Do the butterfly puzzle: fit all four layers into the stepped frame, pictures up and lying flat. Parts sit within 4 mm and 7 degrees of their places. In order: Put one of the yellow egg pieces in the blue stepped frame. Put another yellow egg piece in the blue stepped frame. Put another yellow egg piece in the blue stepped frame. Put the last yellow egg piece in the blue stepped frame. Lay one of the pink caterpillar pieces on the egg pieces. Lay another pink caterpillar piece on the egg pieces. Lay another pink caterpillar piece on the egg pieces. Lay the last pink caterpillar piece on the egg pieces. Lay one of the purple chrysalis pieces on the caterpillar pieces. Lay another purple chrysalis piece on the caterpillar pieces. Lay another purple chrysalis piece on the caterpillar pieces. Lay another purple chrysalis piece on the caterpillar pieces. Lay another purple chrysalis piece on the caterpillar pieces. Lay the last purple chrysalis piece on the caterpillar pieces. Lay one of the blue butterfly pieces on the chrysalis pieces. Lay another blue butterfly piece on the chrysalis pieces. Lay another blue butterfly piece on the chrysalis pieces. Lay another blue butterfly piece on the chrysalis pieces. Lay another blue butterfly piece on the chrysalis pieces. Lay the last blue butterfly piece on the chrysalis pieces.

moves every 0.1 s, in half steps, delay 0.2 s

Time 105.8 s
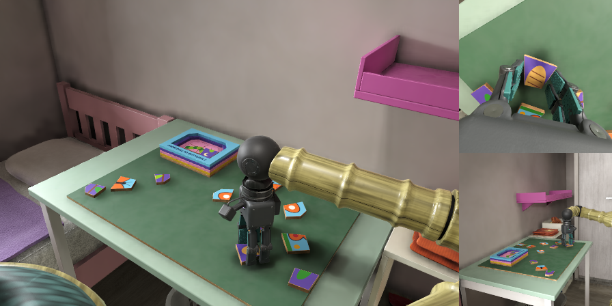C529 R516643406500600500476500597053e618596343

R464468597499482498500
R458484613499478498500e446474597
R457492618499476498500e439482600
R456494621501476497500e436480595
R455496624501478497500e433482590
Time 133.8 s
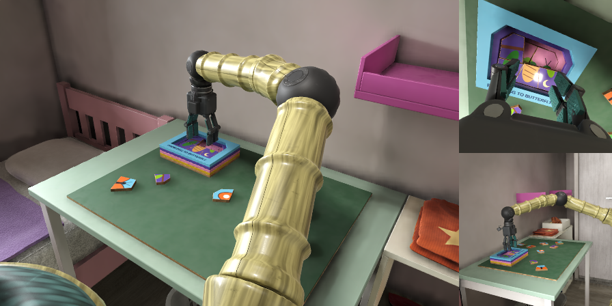C529 R482630515500600500583500445067e539557411

R554498376498506501500e603470421
R555500374497506499500e599478416
R558502375497506499500e595486414
R558502375497506499500e592494411
R556500375497506499500e589500410
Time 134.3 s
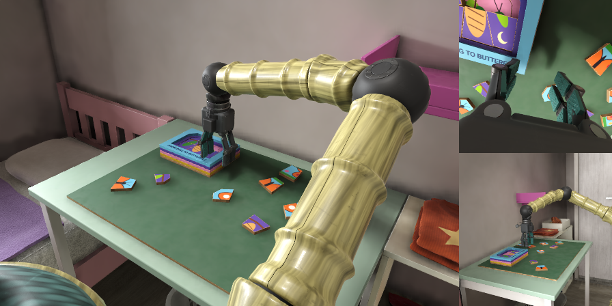C529 R498630480500600501580501440067e573548385

R556500375497506499500e587508407
R554500376497506499500e584516404
R553504379497506499500e581528403
R549510392497506499500e571534415
R537526418e553536440
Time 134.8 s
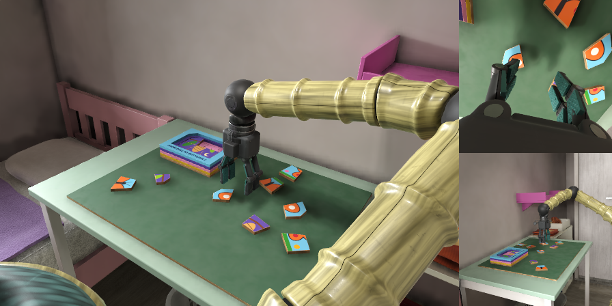C529 R512631446500600501576501435067e597551359

R525536447497502499500
R512534474
R503520492
R499508498
hold
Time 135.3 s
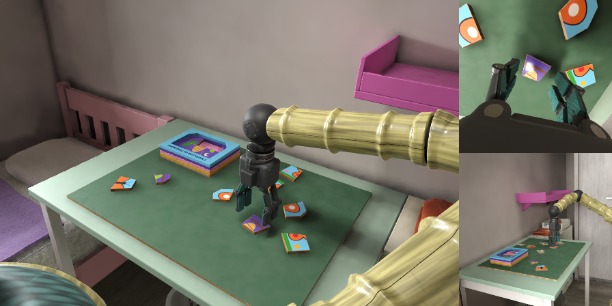C529 R520638431500600501575500434067e605558350

hold
hold
hold
R498508501
R498516501
R498522501500502500500
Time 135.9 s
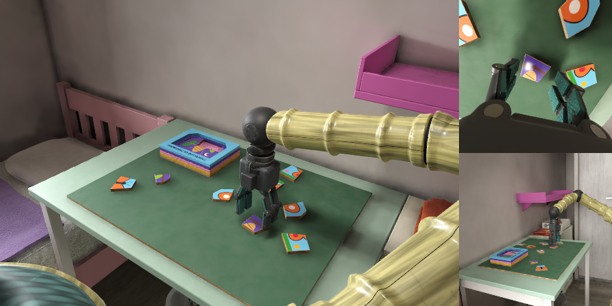C529 R520639430500600500575500434067e605558350

R500526500
R500526500
R500520500
R500512500
R500506500e504510500
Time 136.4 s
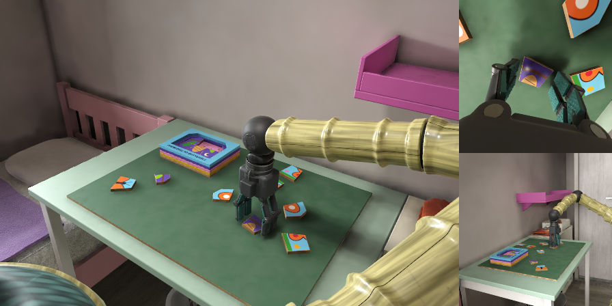C529 R520645431500600500574500433067e605559352

hold
hold
hold
R499498498500500500488
hold
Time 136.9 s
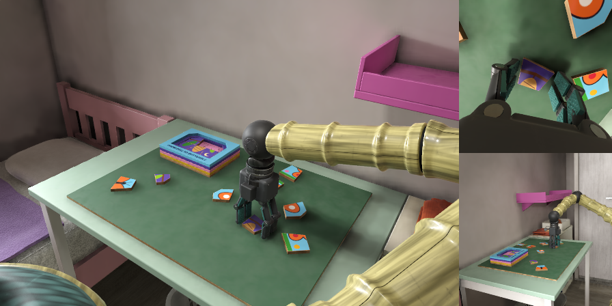C529 R520647431500600500574500433067e605560352

hold
hold
hold
R498500501500500500496
hold
hold
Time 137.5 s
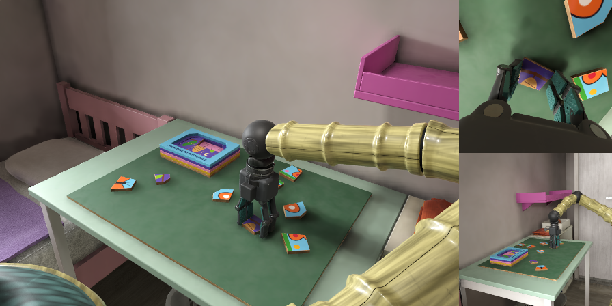C529 R520647431500600500574500433058e605560352

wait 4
R498502501
hold
hold
R500492500
R496478502
R492454515500498500500
R485436532
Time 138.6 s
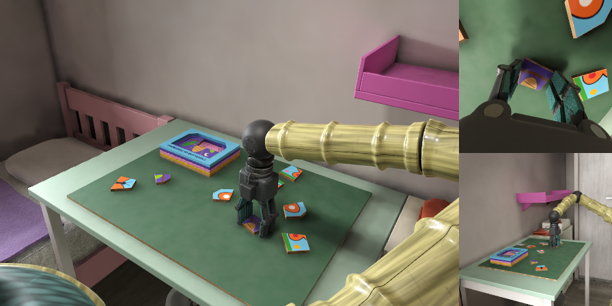C529 R520646431500600500574500433058e605559352

R475444562501494497500e460462540
R465464587503492496500e444464566
R457484607503492496500e431468582
R457490614504490498500e425476587
R456492616504490498500e423484586
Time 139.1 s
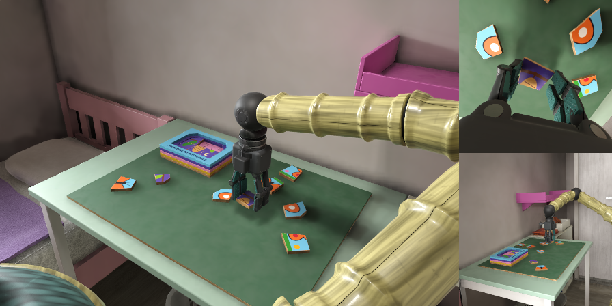C529 R514633446502600501577499436058e592550365

R454494617505490497500e421490583
R454496617504490496500e418496582
R452494618504490496500e415502581
R452492618505490497500e414508577
R454494617505490497500e412516574
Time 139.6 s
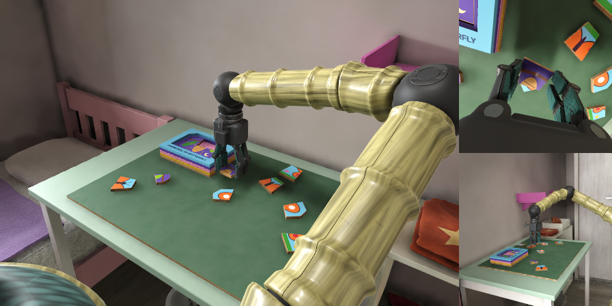C529 R502631478505600502583497444058e570548388

R456494616504490496500e408522571
R458494616504490496500e405526570
R458494613504490496500e405530564
R465496603504490496500e408534558
R473508579
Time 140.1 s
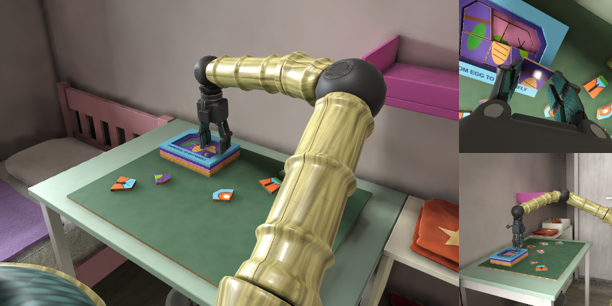C529 R491629507507600504587496451058e550552404

R481516552504496498500
R488520526
R496518509
hold
R502504499
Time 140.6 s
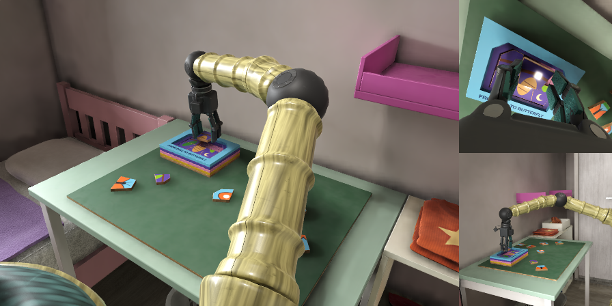C529 R484631525509599506590495456058e532560415

R500500500
R502500499
hold
hold
hold
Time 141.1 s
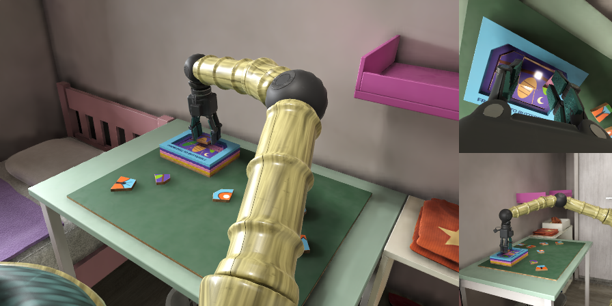C529 R484633525509599507590495456058e532560415

R500504500
R503510501
R503514501
R500514500
R499510498
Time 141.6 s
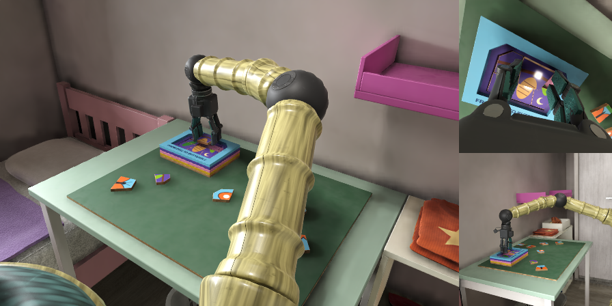C529 R485634525509599507590495456058e533561415

R499506498
R497502499
hold
R495500498
R492498497
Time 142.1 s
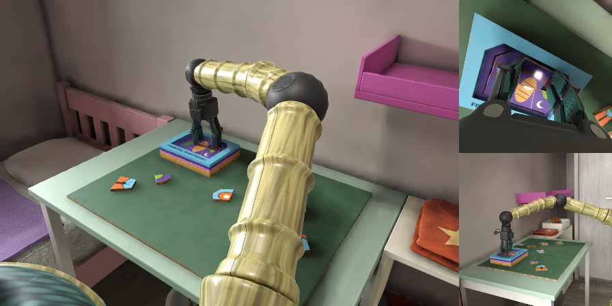C529 R485637525509599507589495456058e533562415

R495500498497500504500
R500502500496500509500e512520505
R503506501494500510500
R501506502494500510500
R496502502495498507500
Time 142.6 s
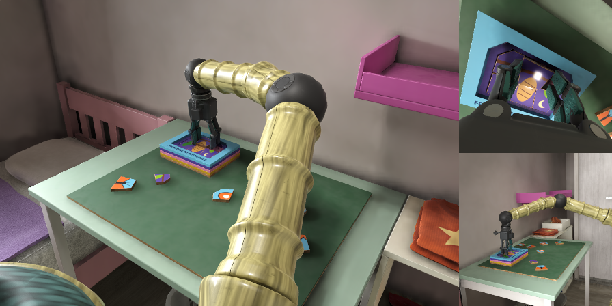C529 R484637525506600505590497456058e533563416

R500500500496500504510
R502500499499500503505
R500500500500500500500
hold
hold
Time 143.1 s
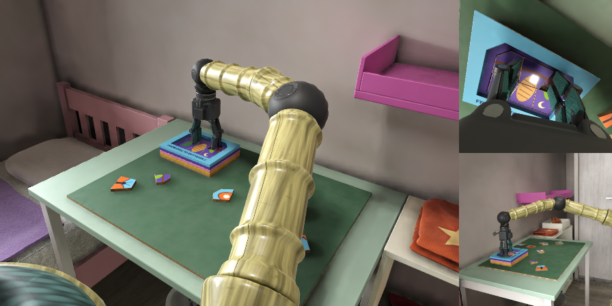C529 R484638525500600501590501456069e534566417

hold
hold
R499488498
R495476494500498500500
R484468477500490500500
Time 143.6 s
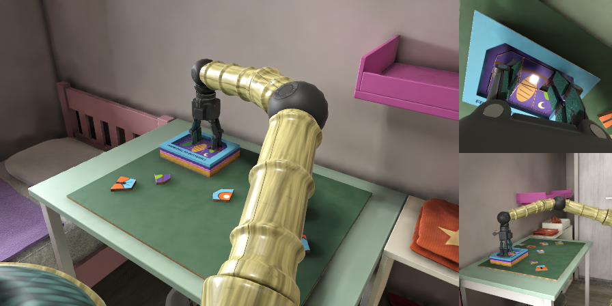C529 R484638525500600501590500456063e534566417

R468470458500480500490
R450480436500466500500e527470478
R434490414500456500500e533474477
R428498402498452501500e529476478
R424498399498450501500e521476480
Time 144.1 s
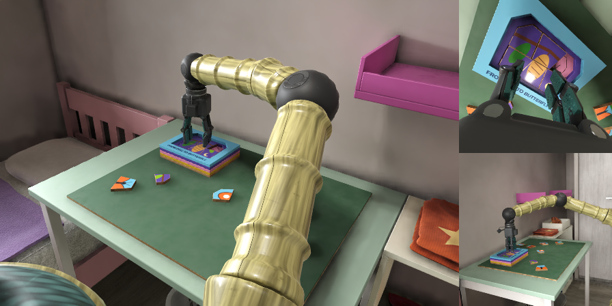C529 R476631514500600501597500474053e537560413

R425500401498450501500e515480486
R429504408498454501500e509488491
R446522429498464501500
R465536453498476501500
R481534476498488501500
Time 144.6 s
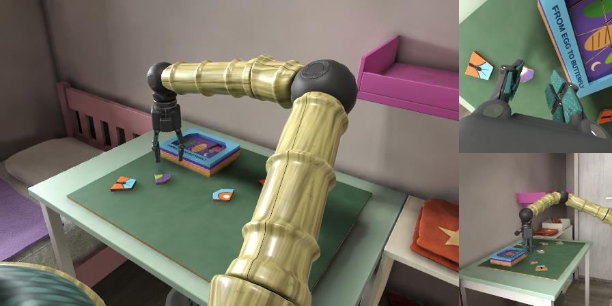C529 R456632489500600501598500518053e543554408

R493524490498496501500
hold
R498502501
hold
R497500499
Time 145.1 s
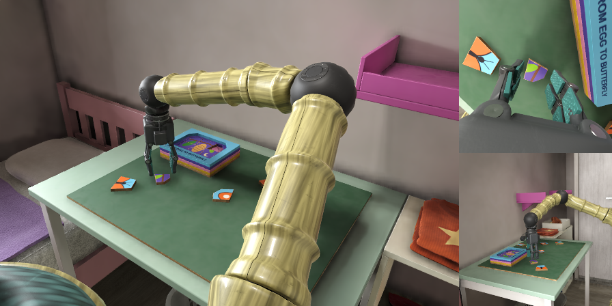C529 R453639484500600500597500526053e543555409

hold
hold
R502500499
hold
hold
hold
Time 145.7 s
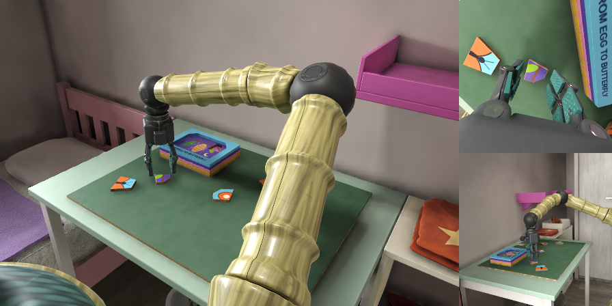C529 R453639484500600500597500526053e543555409

R500506500
R503514501
R503522501e503514505
R502524499e504518507
R502524499
R500520500
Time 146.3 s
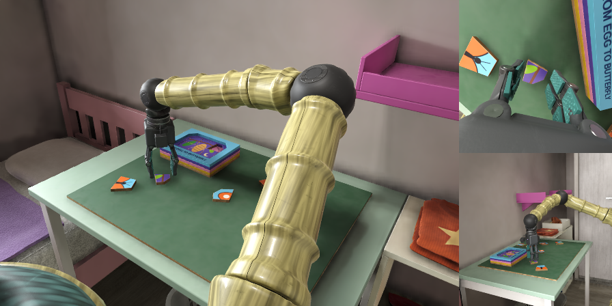C529 R453641484500600500597500526053e543557409

R500512500
R500506500
hold
R500500500499500498489
hold
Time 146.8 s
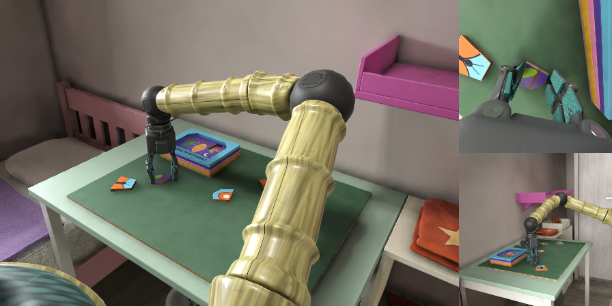C529 R454646484500600500597500526053e543559410

R497500499500500500500
R499500498
hold
R500500500500500500496
hold
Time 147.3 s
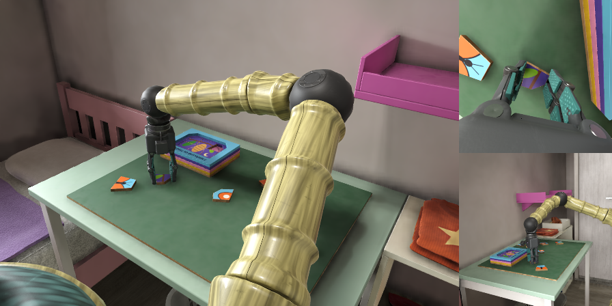C529 R454646484500600500597500526044e543559410

hold
R500488500
R502472504500498500500
R514444515501492497500e504484491
R532426528502482495500e508484489
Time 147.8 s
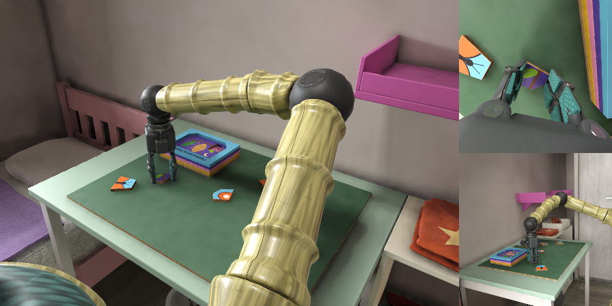C529 R454644484500600500596500526044e543558410

R557428552503468492500
R577444573502456490500
R591470586503450487500e504514504
R594492589503448487500e503526510
R596500588502448486500e497526513
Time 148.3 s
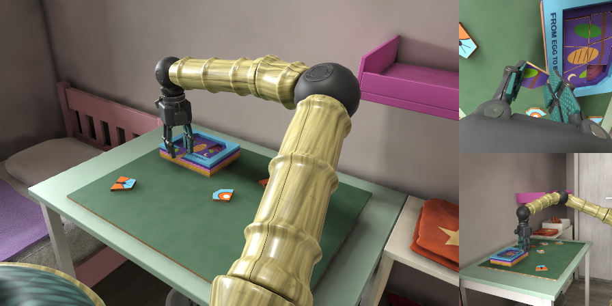C529 R468628497506600502586494551044e544555408

R589502583502450486500e494524514
R568506564503460487500e493520513
R547514544502472490500e494518510
R525518523501484493500
R509520509
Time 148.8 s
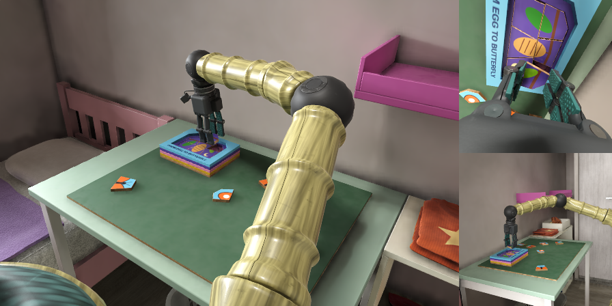C529 R491628518515599507556486582044e544562411

hold
R497504499
hold
hold
hold
R497506499
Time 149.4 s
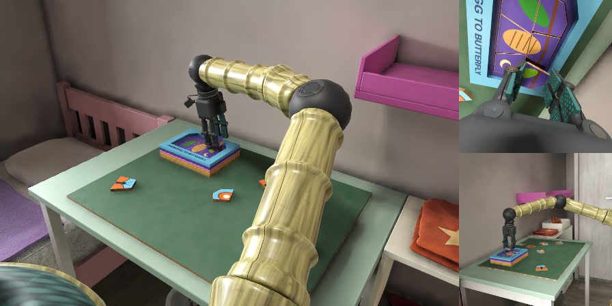C529 R493632520517598508552485584044e543564412

R497512499501500497500
R500516500
R500516500
R502514499
R501508497
R497502499
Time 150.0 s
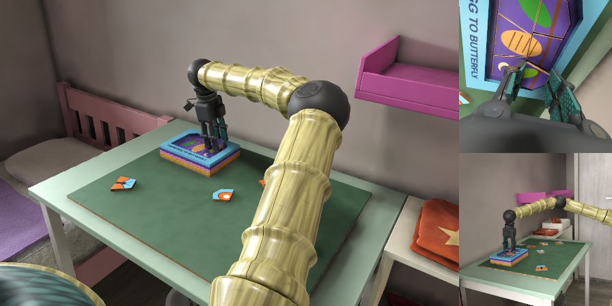C529 R493635520518598508551484584044e543565413

R493500499
R496502500502500504500
R499502498504500507500
R502502499504500507500
R500500500504500507500
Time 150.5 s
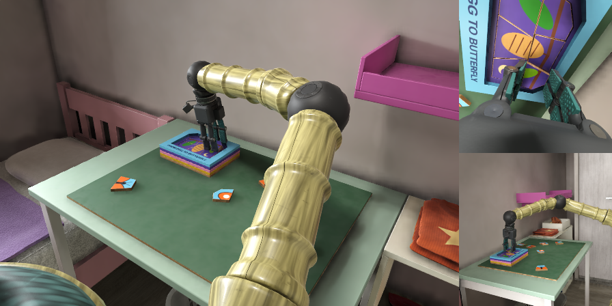C529 R492636520516598509552484584044e545565412

hold
R497500499502498504510e513510498
R497500499501498502505
R502500499
hold
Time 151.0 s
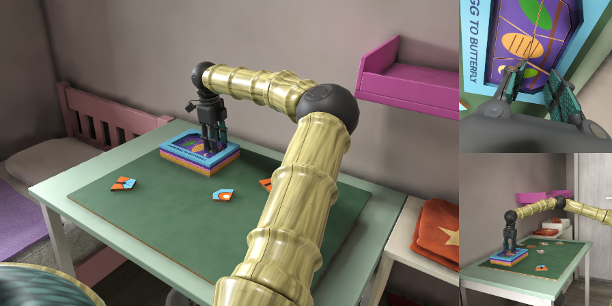C529 R492636520511599511552484584044e547566411

hold
hold
R494486496500502500500
R487472491499504503515
R465468480495508507500
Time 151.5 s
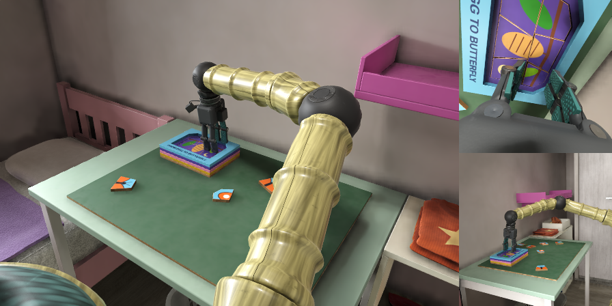C529 R492636520511599511552485584049e548567411

R445474467488514513500
R436482463487516513500e488500506
R443488466487514513500
R464496478491508509500
R485500492496504504500
